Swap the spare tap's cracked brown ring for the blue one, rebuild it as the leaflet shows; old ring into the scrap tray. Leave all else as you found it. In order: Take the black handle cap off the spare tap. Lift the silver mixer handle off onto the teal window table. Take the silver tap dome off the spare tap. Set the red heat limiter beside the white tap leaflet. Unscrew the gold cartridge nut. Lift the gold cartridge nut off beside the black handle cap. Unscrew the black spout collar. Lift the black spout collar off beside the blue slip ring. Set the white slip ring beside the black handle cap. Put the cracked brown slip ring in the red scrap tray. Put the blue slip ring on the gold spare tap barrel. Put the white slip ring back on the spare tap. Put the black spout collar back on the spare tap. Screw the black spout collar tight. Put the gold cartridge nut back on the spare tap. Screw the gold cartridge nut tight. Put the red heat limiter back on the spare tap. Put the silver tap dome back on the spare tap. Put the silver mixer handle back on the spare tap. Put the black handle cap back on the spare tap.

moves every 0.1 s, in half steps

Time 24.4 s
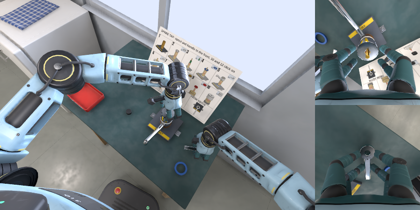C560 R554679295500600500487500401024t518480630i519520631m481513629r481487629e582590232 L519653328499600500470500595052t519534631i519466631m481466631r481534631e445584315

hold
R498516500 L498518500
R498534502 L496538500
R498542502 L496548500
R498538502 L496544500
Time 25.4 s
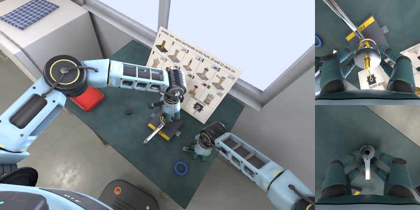C560 R554686295500600500487500401024t518480630i519520630m481513629r481487629e582593234 L519661328499600500470500595052t519534631i519466631m481466631r481534631e446588315

hold
hold
Rt501514494i499476489m499487494r499513494 Lt500494500i500506500m500506500r500494500
Rt500505498i500492497m500495498r500505498 Lt500497500i500504500m500504500r500496500
Rt500499500i500501500m500501500r500499500 Lt500488498i500518496m500517497r500482497
Rt500497500i500503500m500503500r500497500 Lt500495500i500501500m500505500r500495500
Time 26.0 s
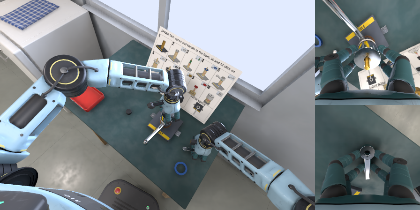C560 R554686295500600500487500401027t518479630i519521630m481514629r481485630e582593234 L519661328499600500470500595043t519529631i519470631m481471631r481528631e446588315

Rt500496500i500504500m500505500r500496500 Lt500498500i500503500m500502500r500498500
Lt500488497i500520495m500518495r500482495
Rt500499500i500503500 L498494498t500477492i500536486m500534487r500467487
Rt500501500i500503500m500501500 L498490498t500472489i500543479m500541480r500461481
L498486498
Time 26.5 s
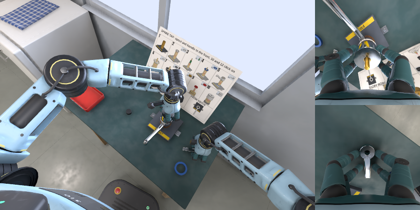C560 R554686295500600500487500401033t518475630i519524630m481519629r481482630e582593234 L519661328499600500470500595039t519527630i519472631m481474631r481525630e446588315

Ri500503500 L496482498t499474490m500539481
Ri500499500 L496484498i500541480m500538481
L496482498
L498472500
R498494498 L498460498
